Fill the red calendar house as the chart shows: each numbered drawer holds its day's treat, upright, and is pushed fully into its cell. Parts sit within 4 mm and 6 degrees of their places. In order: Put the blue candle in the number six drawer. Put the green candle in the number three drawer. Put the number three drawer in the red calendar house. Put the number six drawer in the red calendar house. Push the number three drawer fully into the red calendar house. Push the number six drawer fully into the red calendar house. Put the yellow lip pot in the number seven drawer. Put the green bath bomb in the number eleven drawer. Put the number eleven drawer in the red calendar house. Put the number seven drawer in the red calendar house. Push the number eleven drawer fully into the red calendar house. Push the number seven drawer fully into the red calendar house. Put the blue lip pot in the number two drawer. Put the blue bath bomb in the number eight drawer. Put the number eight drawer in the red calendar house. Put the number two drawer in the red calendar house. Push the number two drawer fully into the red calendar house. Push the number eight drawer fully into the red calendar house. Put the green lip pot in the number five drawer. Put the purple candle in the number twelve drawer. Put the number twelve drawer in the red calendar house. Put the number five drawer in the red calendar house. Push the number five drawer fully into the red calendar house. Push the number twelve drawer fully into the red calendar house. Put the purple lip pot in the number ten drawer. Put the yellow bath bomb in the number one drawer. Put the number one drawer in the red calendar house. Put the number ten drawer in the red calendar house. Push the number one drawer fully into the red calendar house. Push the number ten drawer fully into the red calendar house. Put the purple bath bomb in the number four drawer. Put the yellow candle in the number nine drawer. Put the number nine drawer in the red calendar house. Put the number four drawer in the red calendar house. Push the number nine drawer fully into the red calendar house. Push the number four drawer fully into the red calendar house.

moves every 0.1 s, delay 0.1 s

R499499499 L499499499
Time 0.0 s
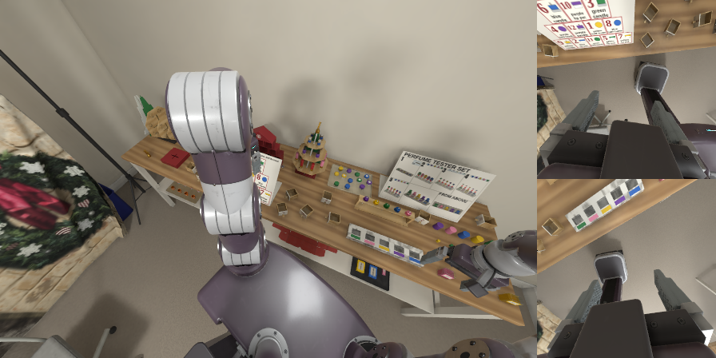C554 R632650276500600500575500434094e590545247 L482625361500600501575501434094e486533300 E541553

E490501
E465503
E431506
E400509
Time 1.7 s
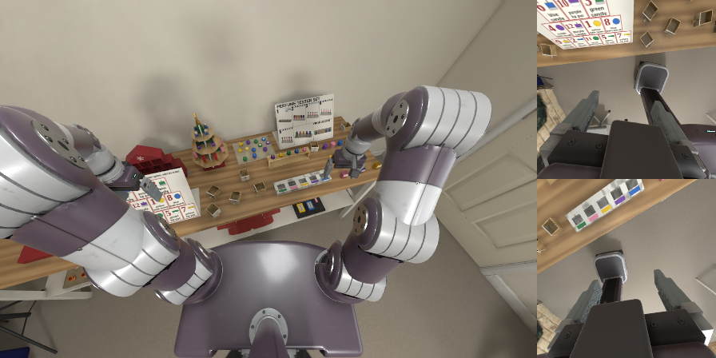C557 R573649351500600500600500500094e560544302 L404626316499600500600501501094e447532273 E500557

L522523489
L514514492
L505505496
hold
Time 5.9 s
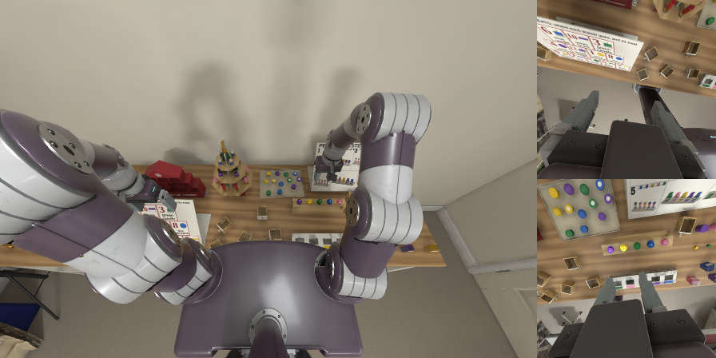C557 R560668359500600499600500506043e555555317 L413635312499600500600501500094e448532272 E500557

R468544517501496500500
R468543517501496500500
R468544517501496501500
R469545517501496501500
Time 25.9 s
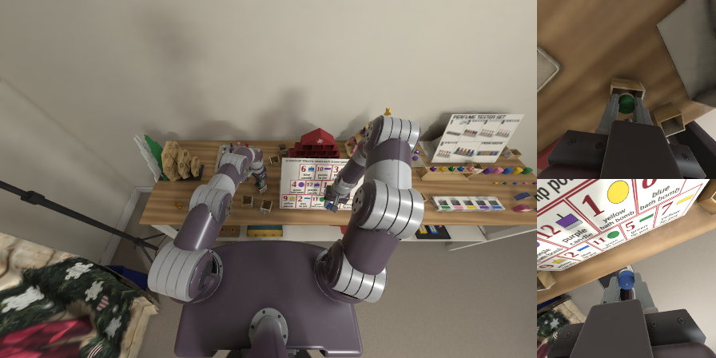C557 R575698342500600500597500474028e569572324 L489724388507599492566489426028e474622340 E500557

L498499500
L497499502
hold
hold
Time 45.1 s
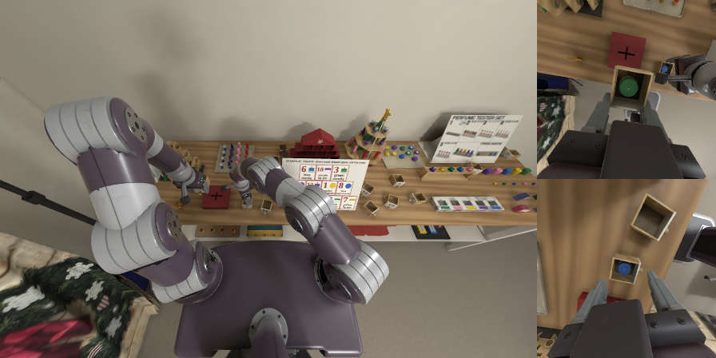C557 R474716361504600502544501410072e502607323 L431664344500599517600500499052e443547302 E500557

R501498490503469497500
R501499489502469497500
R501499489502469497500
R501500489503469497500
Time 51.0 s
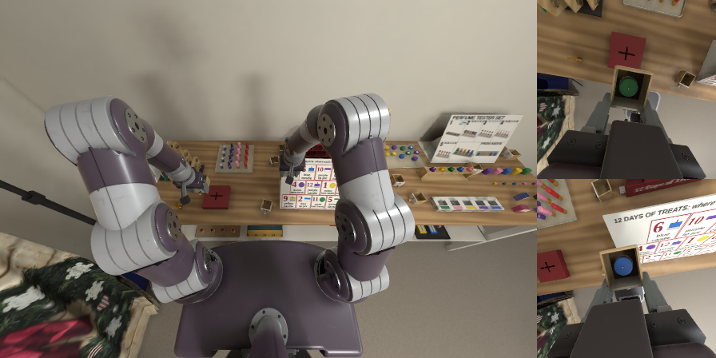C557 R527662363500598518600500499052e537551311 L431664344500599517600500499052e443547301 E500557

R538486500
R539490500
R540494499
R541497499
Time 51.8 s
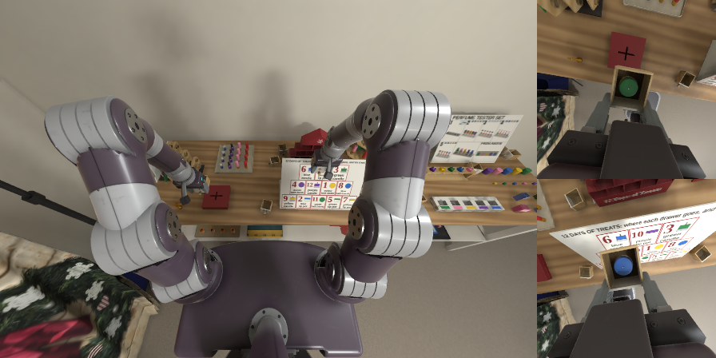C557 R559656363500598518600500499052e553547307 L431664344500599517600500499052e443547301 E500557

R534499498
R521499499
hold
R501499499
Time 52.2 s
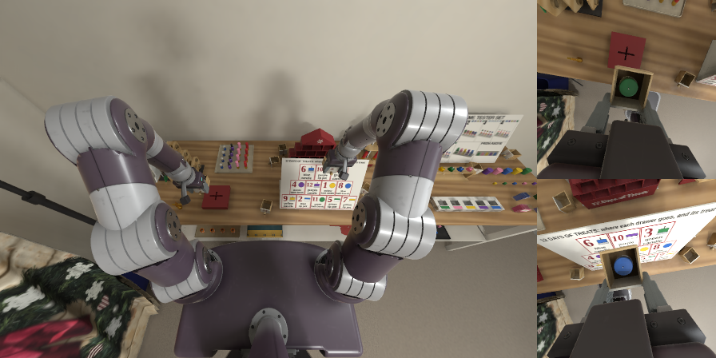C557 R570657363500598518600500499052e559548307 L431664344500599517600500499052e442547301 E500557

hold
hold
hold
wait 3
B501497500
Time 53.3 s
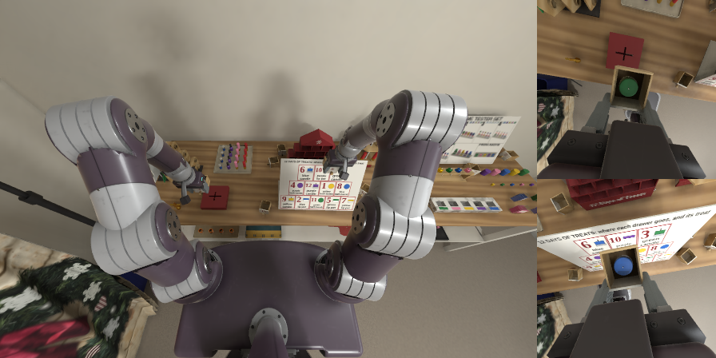C557 R571656364501598518600499499052e562548308 L432664345501598517600499499052e445547303 E500557

B518449500
B521442500
B522438500
B523437500
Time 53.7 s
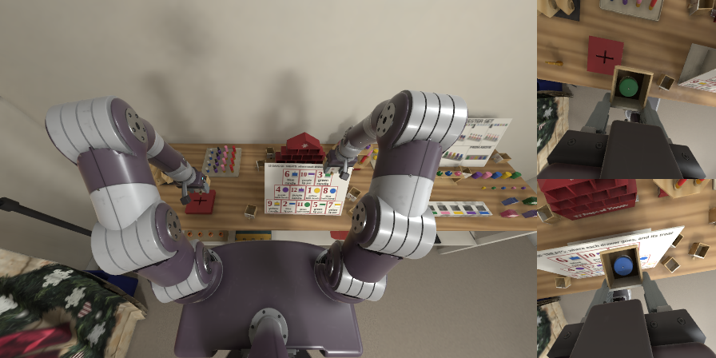C557 R571657363501598518600500499052e560548308 L431664345500598517600500499052e443547302 E500557

B523436500
B522438500
B519444500
B517452500
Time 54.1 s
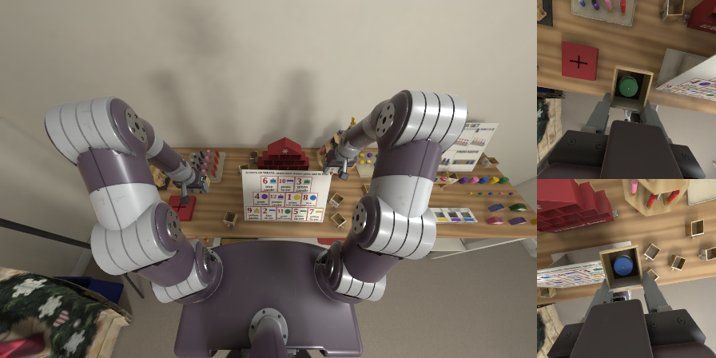C557 R570657363500598518600500499052e559548307 L431664344500599517600500499052e442547301 E500557

B514460500
B511470500
B507481500
hold
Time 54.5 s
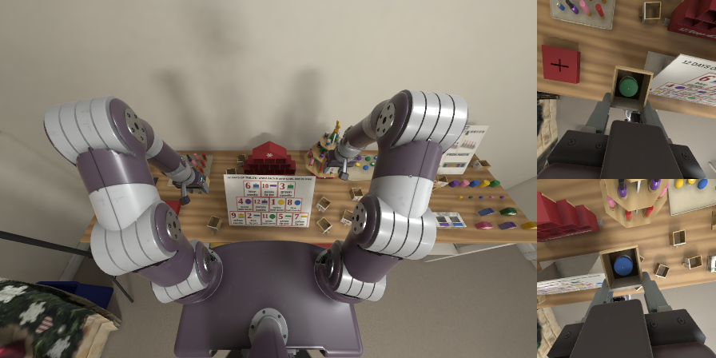C557 R569657363500598518600500499052e558548306 L430664344500599517600500499052e441547301 E500557

hold
hold
hold
hold
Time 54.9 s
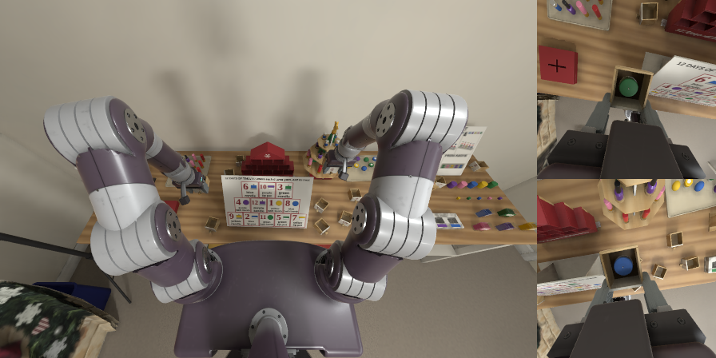C557 R570656363501598518600500499052e560548307 L431664344500598517600500499052e443547301 E500557

hold
hold
hold
hold
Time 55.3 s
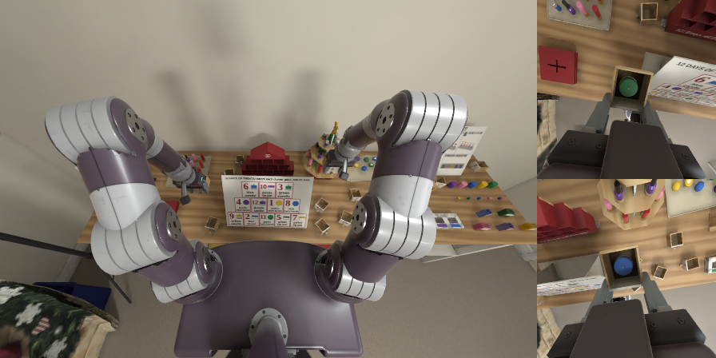C557 R570657363500598518600500499052e559548307 L431664344500599517600500499052e442547301 E500557

L506489502
L514481506
L524484511500501500500
L532492514
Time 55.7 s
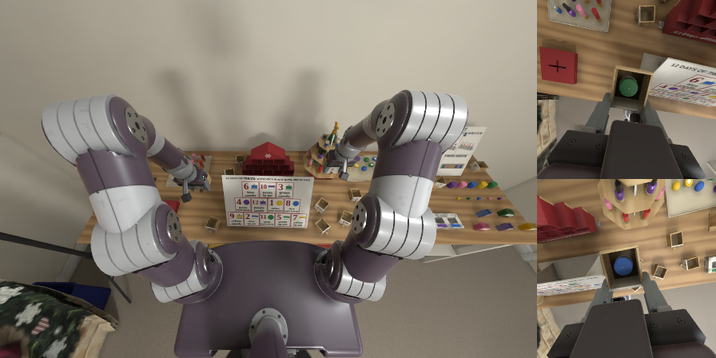C557 R571657363501598518600500499052e560548307 L434661346500598517600500499052e445545300 E500557

L535497516
L535498517500501499500
L535499517500502499500
L535499517
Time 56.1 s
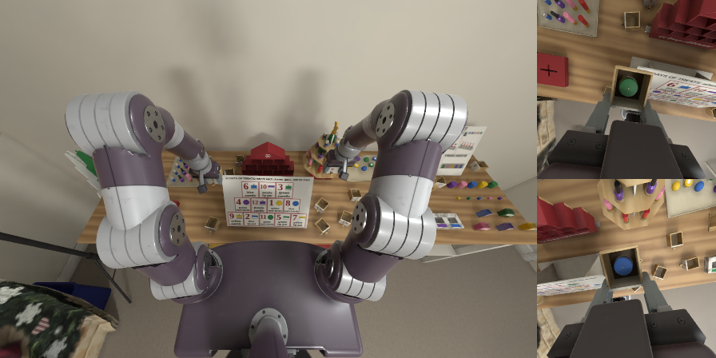C557 R570657363501598518600500499052e559548307 L445658352500599517600501499052e452545302 E500557

L536499516501501499500
L536498516501501499500
L536498517501502499500
L535499517
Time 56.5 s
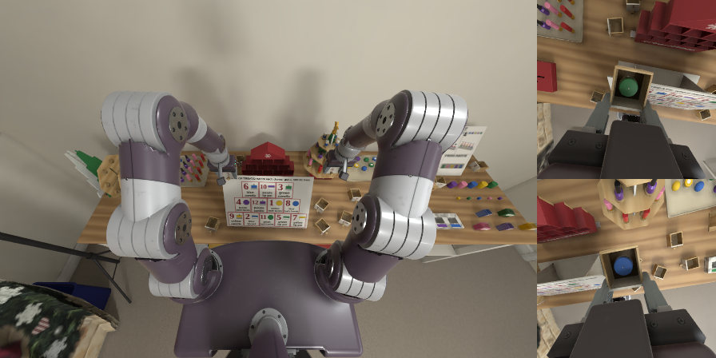C557 R570657363501598518600500499052e559548307 L462658360500599517600500497052e459547306 E500557

L535499517
L535500516500501499500
L535502515500502499500
L535504515
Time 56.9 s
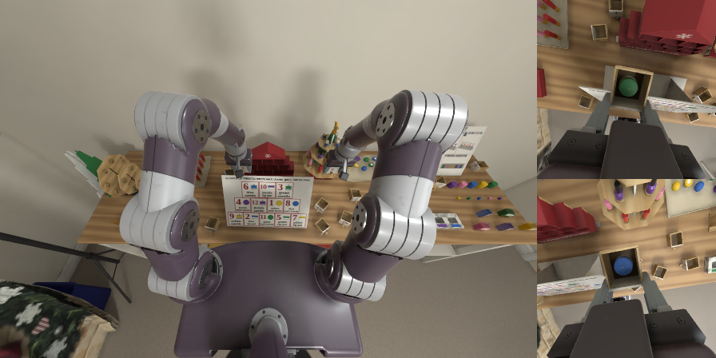C557 R570657363501598518600500499052e559548307 L476658367501599517600500495052e466550311 E500557

L535508514501502499500
L534512512
L533516511501502499500
L532519509501502499500
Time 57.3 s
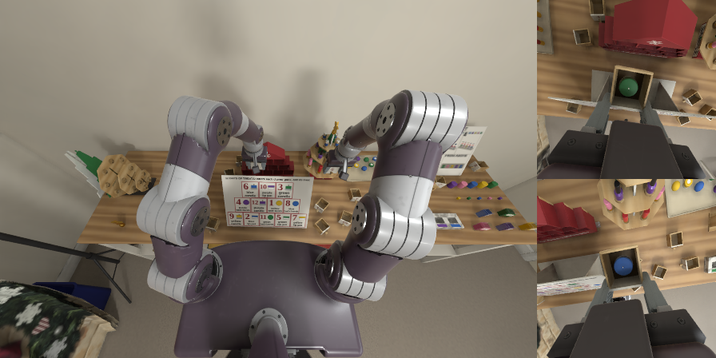C557 R570657363501598518600500499052e559548307 L491662374501599517600500493052e474556316 E500557

L530522507500503499500
L528525505500503499500
L527526504501503499500
L527527504
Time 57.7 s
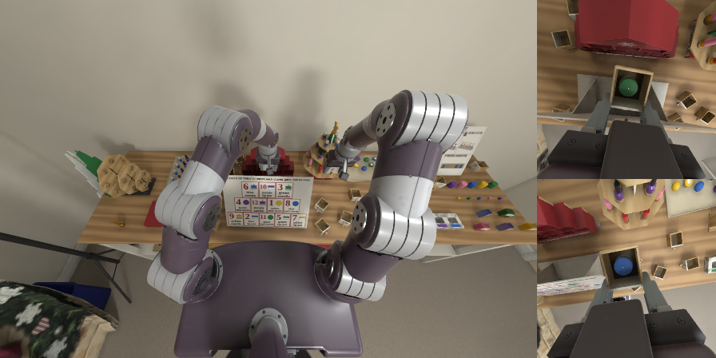C557 R570657363500598518600500499052e559548307 L504671377502599516599500489052e482566321 E500557

L523528504501502499500
L518530504
L510527507500502499500
L503520509
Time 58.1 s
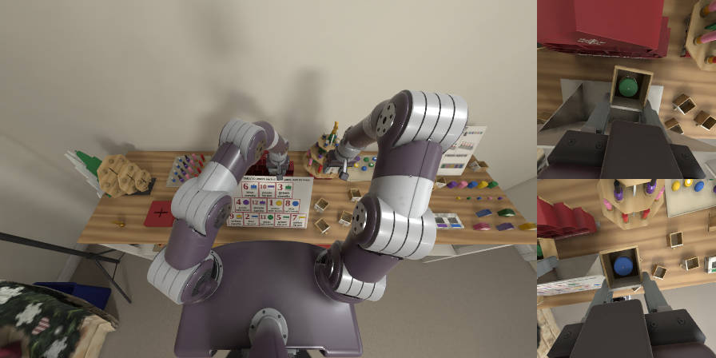C557 R570657363500598518600500499052e559548307 L514683379503599517599499487052e489577325 E500557

L498511507
L498504502501500500500
hold
hold
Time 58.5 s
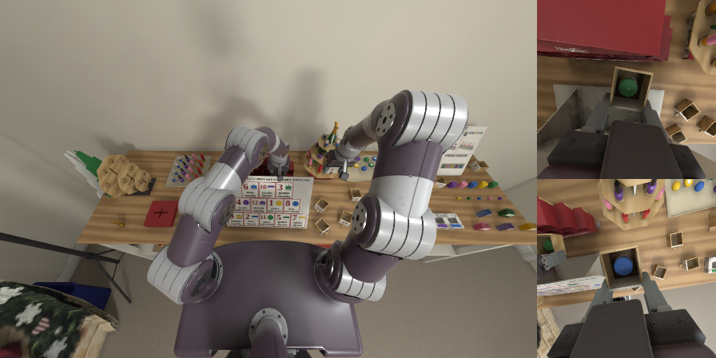C557 R570657363500598518600500499052e559548306 L515689382503599517599499486052e490583328 E500557

hold
hold
hold
hold
L498498499
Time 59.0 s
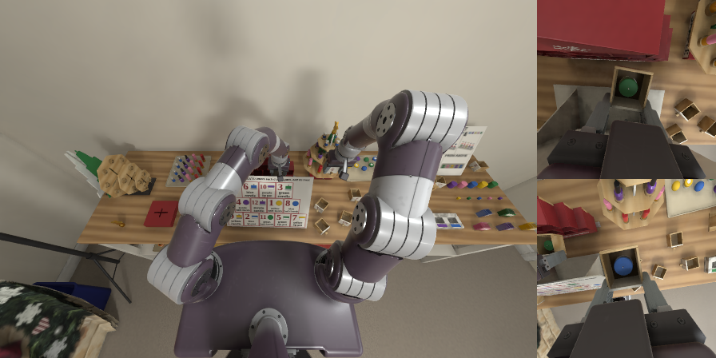C557 R570657363500598518600500499052e559548307 L515689382503598517599499486052e490583328 E500557

L497498499
hold
hold
hold
L499499499499500502500
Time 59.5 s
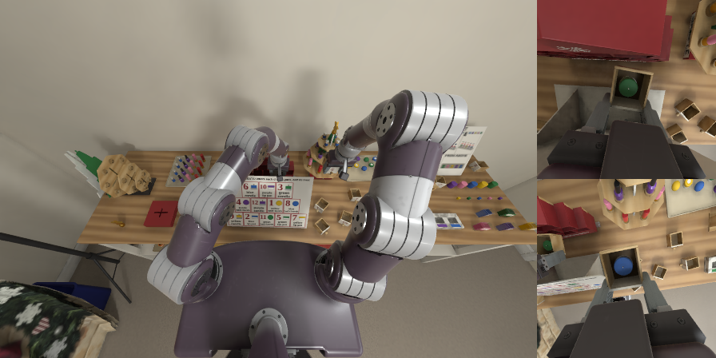C557 R570657363500598518600500499052e559548307 L514688382503598517599499486052e490583328 E500557

L500499500498500504500
L500498500498500505500
L500498499498500506500
L500498499498500506500
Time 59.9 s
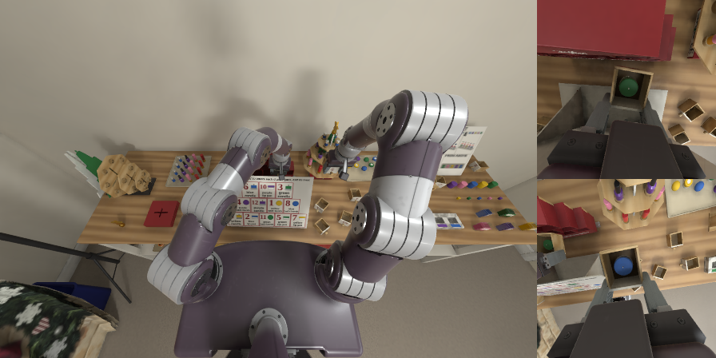C557 R570657363500598518600500499052e559548307 L514688382498599514599505486052e491585328 E500557

L500498500499500505500
L499499499499500503500
L499499499500500501500
L499499499501500498500
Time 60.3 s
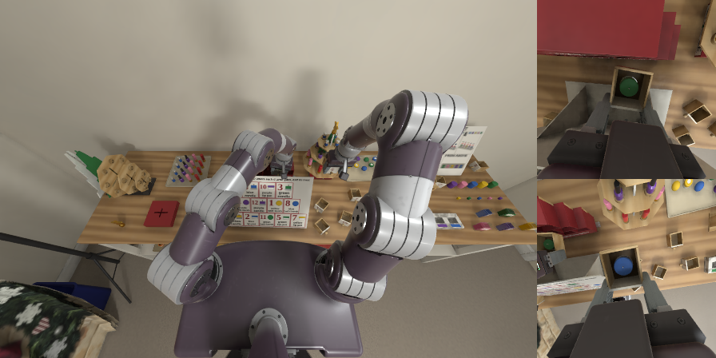C557 R570657363500598518600500499052e559548307 L515688383491599512598510486052e493587328 E500557

L498499498502500496500
L497500498502500495500
L498500498502500494500
L499500498502500494500
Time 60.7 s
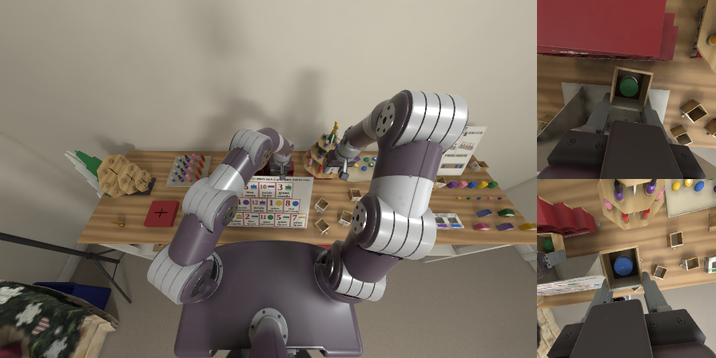C557 R570657363500598518600500499052e559548307 L514688382496599514599506486052e492585328 E500557

L498499499502500494500
L498499499
L499498499501500499500
hold
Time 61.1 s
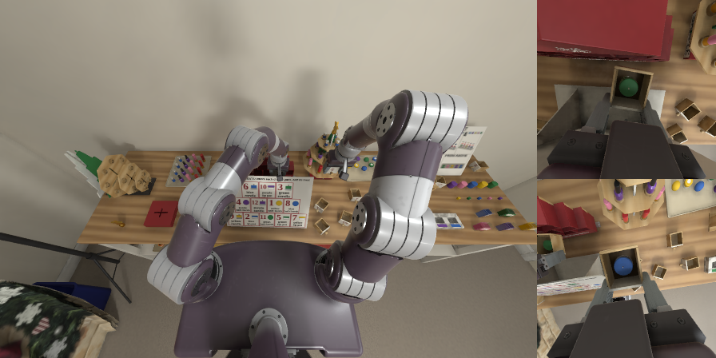C557 R570657363500598518600500499052e559548307 L514689382503599517599499486052e490583328 E500557

hold
hold
L499501500504500499500
L499502502508500499500
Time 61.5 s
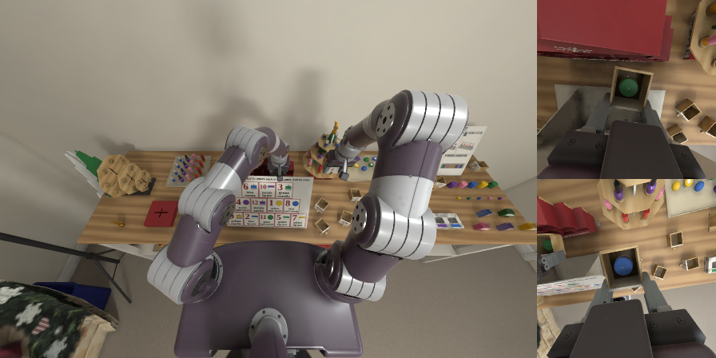C557 R570657363500598518600500499052e559548307 L514689382503598518599500486052e490583328 E500557

L499502502508500499500
L500501503507500499500
L499501505504500499500
L499499507502500499500
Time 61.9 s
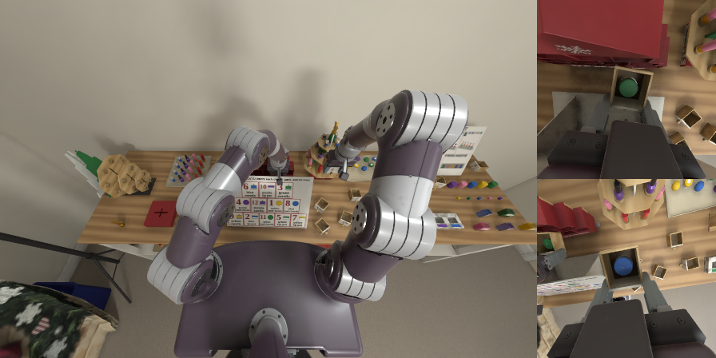C557 R570657363500598518600500499052e559548307 L514690384504596528599500486052e490582327 E500557

hold
L499499501
L498500500
L496502500500499500500
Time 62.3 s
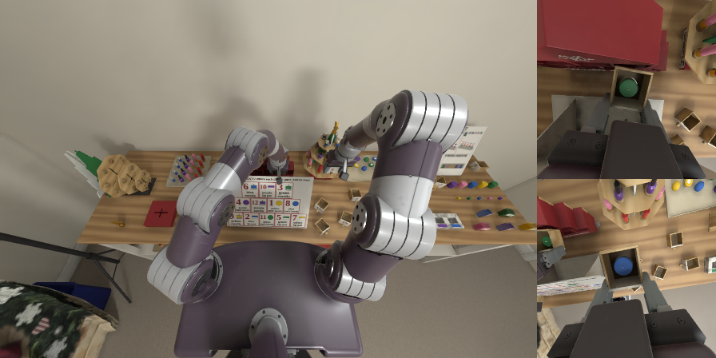C557 R570657363500598518600500499052e559548307 L514690386505596529599499486052e490583327 E500557

L497501501498497500500
L499499502496495500500
L501497504494493501500
L502497505494492501500
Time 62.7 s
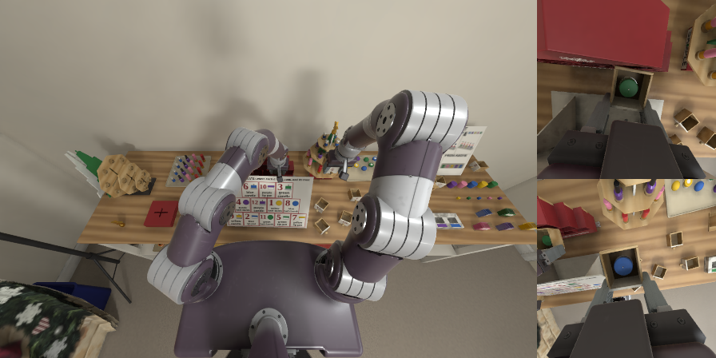C557 R570657363500598518600500499052e559548307 L514690387503597524600499490052e489585329 E500557

L503496506495493500500
L502496505496495500500
L501496503498497500500
hold
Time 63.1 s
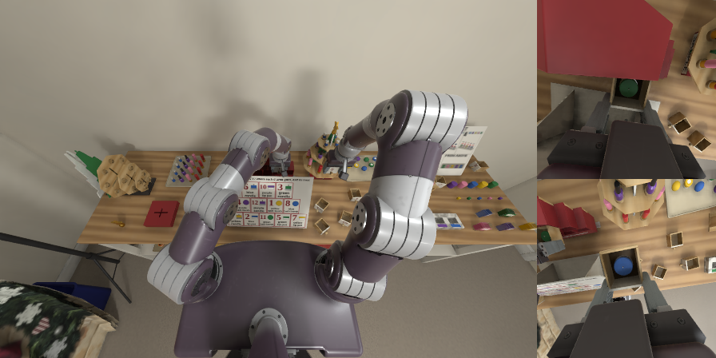C557 R570657363500598518600500499052e559548306 L516689389501598517600500499052e490588330 E500557

hold
hold
hold
hold
L500499505
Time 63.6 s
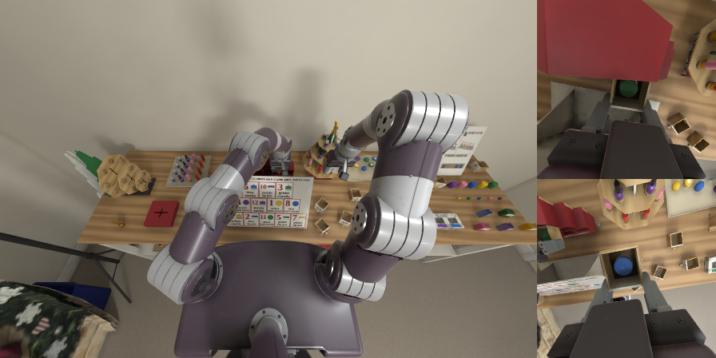C557 R570657363500598518600500499052e559548306 L516689389500599517600500500052e491589330 E500557

L500498512501500499500
L499498516
L499498515
L499498509
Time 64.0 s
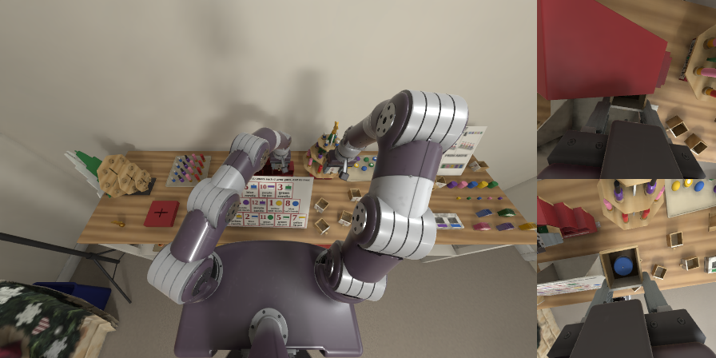C557 R570657363500598518600500499052e559548307 L516689394501599517600499500052e490592332 E500557

L499498502501500500514
L499498499501500500510
hold
L499500498
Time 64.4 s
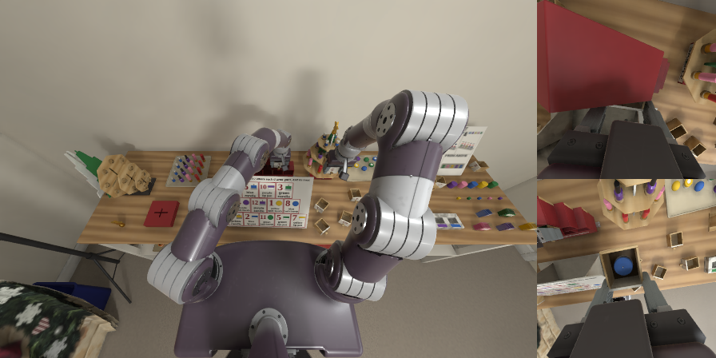C557 R570657363500598518600500499052e559548306 L516689396501598518600499500062e490594333 E500557

L499500497
L499498489
L499496482
L499497485
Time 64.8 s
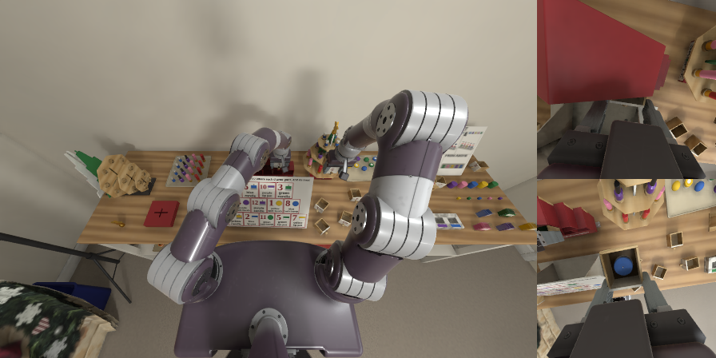C558 R570657363500598518600500499052e559548306 L516689393501598518600499500062e490592332 E500557

hold
hold
L499499500499500500468
hold
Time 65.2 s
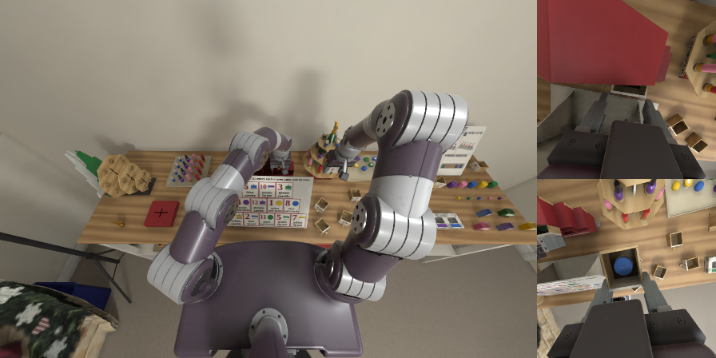C557 R570657363500598518600500499052e559548307 L516688391501598518600499500061e490589331 E500557

hold
hold
hold
L499499503
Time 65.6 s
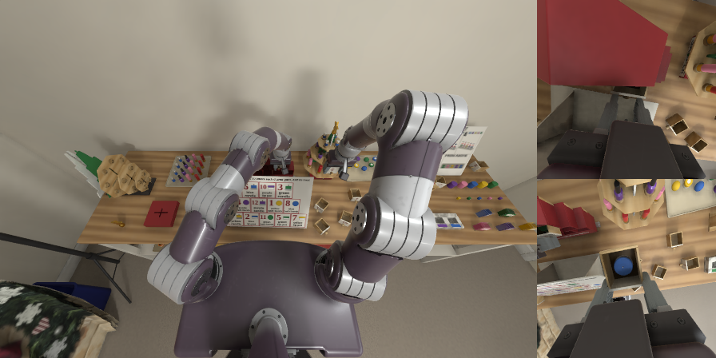C557 R570657363500598518600500499052e559548307 L516688391501598517600499500030e490590331 E500557

L499499509
L499499511
L498499511
L499499511
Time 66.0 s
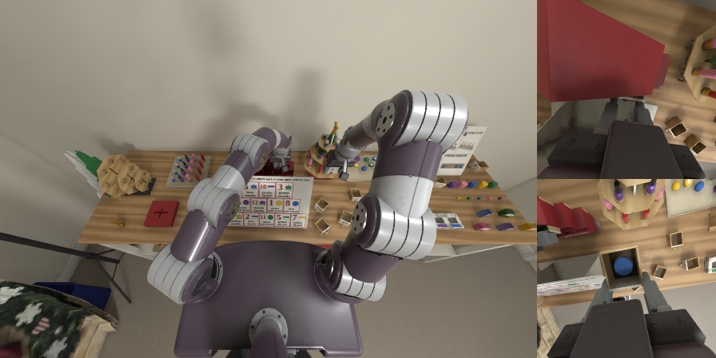C557 R570657363500598518600500499052e559548307 L516688395501598517600499500030e490592332 E500557

L499499510
hold
L499499501
hold
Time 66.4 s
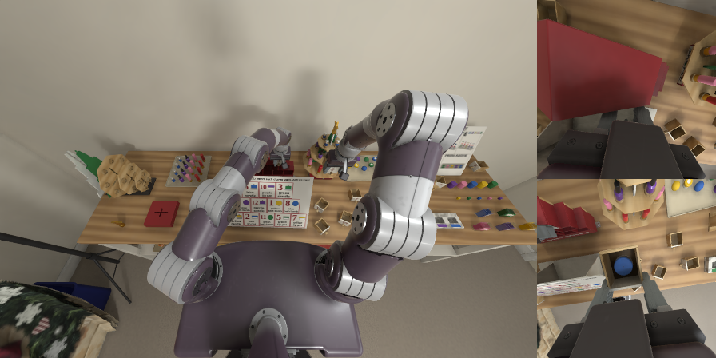C557 R570657363500598518600500499052e559548307 L516688398501599517600500500030e490596334 E500557

hold
R490491501 L499497491501500500500
R480484502500501500500 L499492482
R470485502500502500500 L498475482
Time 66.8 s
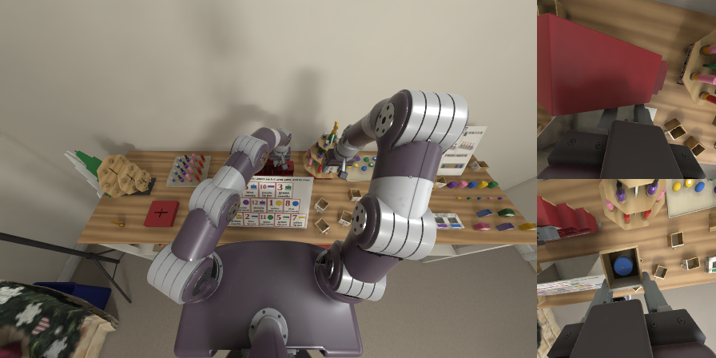C558 R568655363501598518600500499052e558547306 L516688396500598518600500500030e489595333 E500557

R465492501500502500500 L495457488
R462496503500502501500 L486451488
R461497504500502501500 L474455482
R460499505500502501500 L462465475
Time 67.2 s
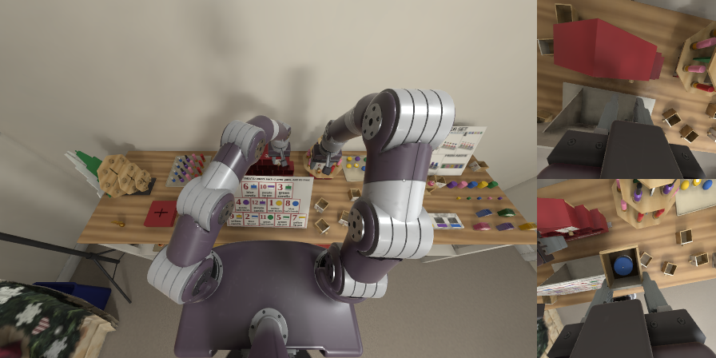C557 R554652365501598517600500495052e552545305 L512672390501598519600499500030e488579328 E500557

R460501504 L455474471
R461504505500502501500 L450481470
R462506506 L448484471
R463508506 L446488475
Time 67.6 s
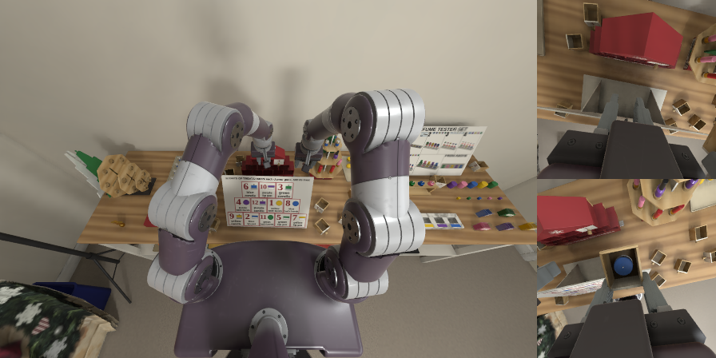C557 R538653368502599517600500492052e545547307 L494662379501598519600499500030e478561320 E500557

R464510506501501500500 L444493478
R464512507501502501500 L442498482
R464513507 L442501485
R465514507500501501500 L442503487
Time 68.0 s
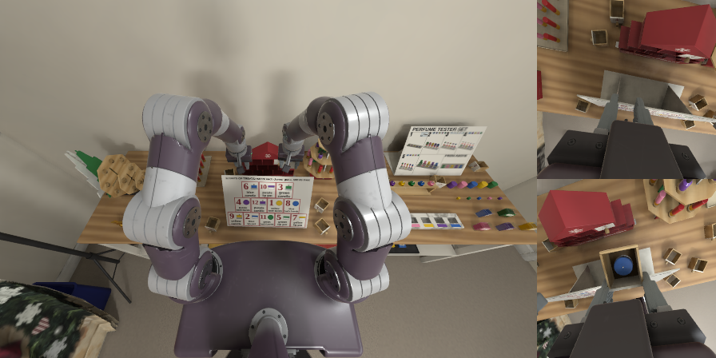C557 R523657371502598517600500490052e537551311 L471660371501598518600499500030e465553313 E500557

R466514507500501500500 L442503488500499501500
R466514507 L442504488
R466513507501501501500 L444504488
R465513507 L451507489
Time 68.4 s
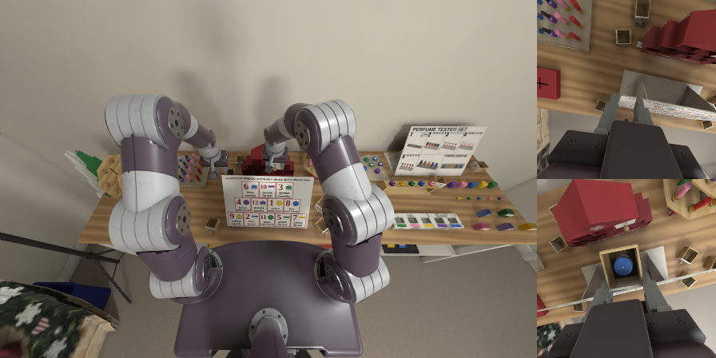C557 R509664374503599517599499489052e528558316 L448661366501598518600499500030e453551311 E500557

R466513507500501501500 L463509492
R466515507500502501500 L479507495
R468516507
R473521506
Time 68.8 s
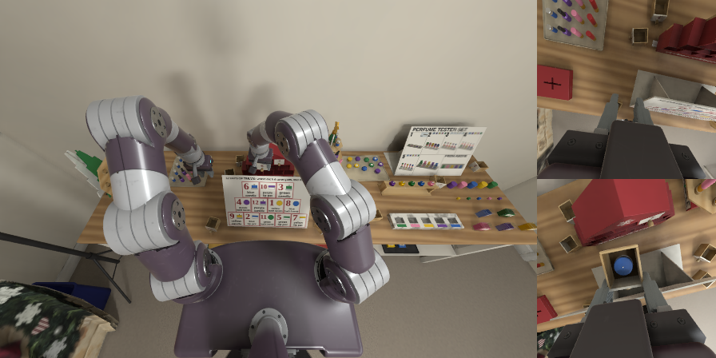C557 R494670377503599516599500487052e520566320 L435664364501598518600499500030e445553311 E500557

R481527504 L501499498500500500500
R489533502501501501500
R495534502 L501499499
R499529506
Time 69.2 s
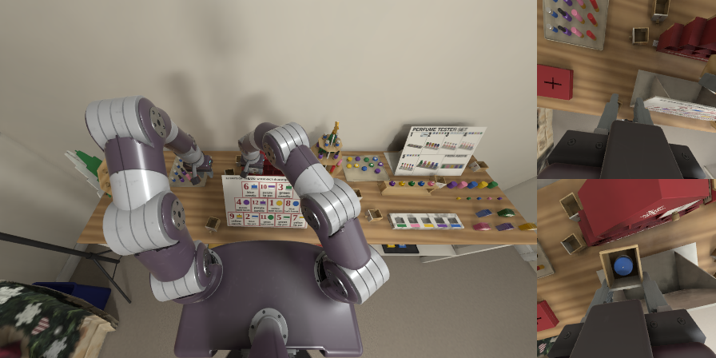C557 R487682379503599517599500486052e513577323 L435665364501598518600499500030e445553311 E500557

R501522509
R502511507
R502504502
hold
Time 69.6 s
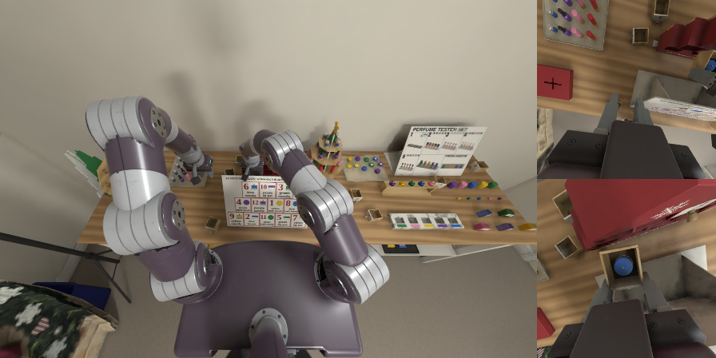C557 R486690382502599517599500486052e512586327 L435665364500598518600499500030e445553311 E500557

hold
hold
hold
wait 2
R502498499 L502499498
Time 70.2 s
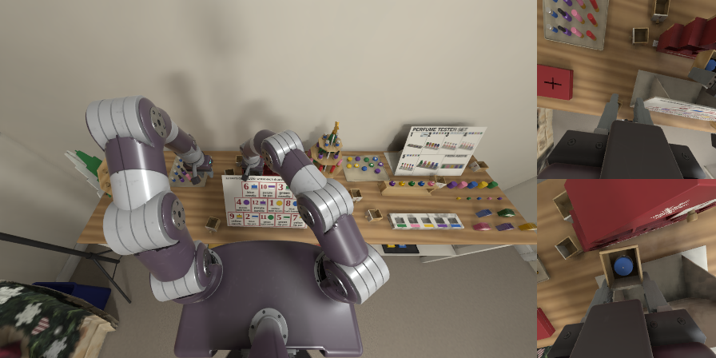C557 R487690382502599517599500486052e512586327 L435665364501598518600499500030e445553311 E500557

L503499498
hold
hold
hold
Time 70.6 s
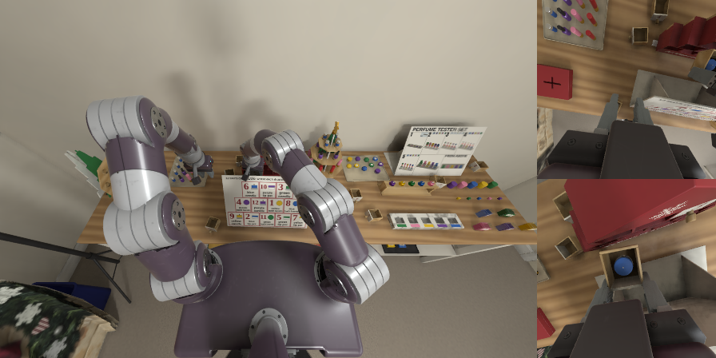C557 R487690382502599517599500486052e512586327 L435665364501598518600499500030e445553311 E500557

R502500500503500499500
R502502500507500499500
R502502501508499499500
R501501502507499499500
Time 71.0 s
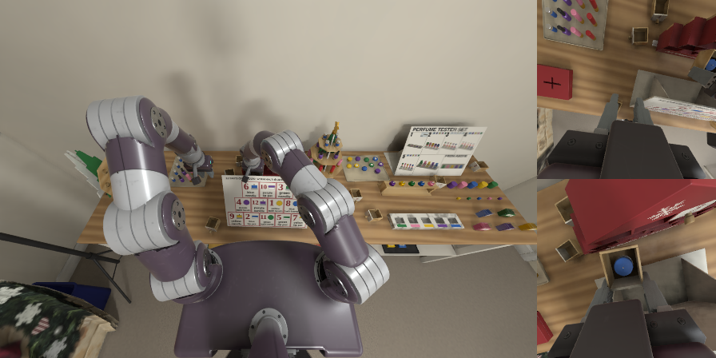C557 R487691382503597523599500486052e512585326 L435665364501598518600499500030e445553311 E500557

R501500504
R500500506502500500500
R501499505
R501499502
